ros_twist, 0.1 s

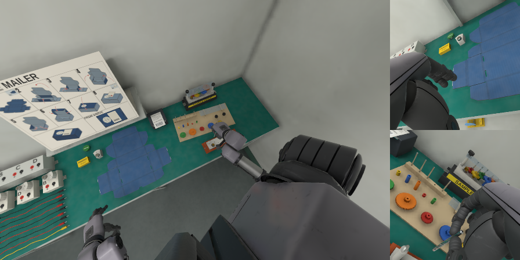R 286 -331 962, 6 -3 -100, 92 -39 7, 0, tips 15 37 108, 21 52 109, 5 45 63, -12 42 56, -28 40 51. L 381 347 1005, 0 0 -100, -100 0 0, 96, tips 15 12 123, 26 -105 124, 5 -106 125, -16 -106 122, -40 -102 103. Base. Camera 197 -41 1727, 24 -27 -93, -74 -67 0

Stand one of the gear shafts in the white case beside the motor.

right_twist: {linear: {x: -0.028, y: 0.004, z: -0.003}, angular: {x: 0.00, y: 0.00, z: 0.00}}
right_gripper: {position: 0.000}
right_thumb: {thumb_x: 0.000, thumb_y: 0.000, thumb_z: 0.000}
right_index: {index_x: 0.000, index_y: 0.000, index_z: 0.000}
right_middle: {middle_x: 0.000, middle_y: 0.000, middle_z: 0.000}
right_ring: {ring_x: 0.000, ring_y: 0.000, ring_z: 0.000}
right_little: {little_x: 0.000, little_y: 0.000, little_z: 0.000}
left_twist: {linear: {x: 0.000, y: 0.000, z: 0.000}, angular: {x: 0.00, y: 0.00, z: 0.00}}
left_gripper: {position: 0.096}
left_thumb: {thumb_x: 0.000, thumb_y: 0.000, thumb_z: 0.000}
left_index: {index_x: 0.000, index_y: 0.000, index_z: 0.000}
left_middle: {middle_x: 0.000, middle_y: 0.000, middle_z: 0.000}
left_ring: {ring_x: 0.000, ring_y: 0.000, ring_z: 0.000}
left_little: {little_x: 0.000, little_y: 0.000, little_z: 0.000}
cmd_vel: {linear: {x: 0.000, y: 0.000}, angular: {z: 0.00}}
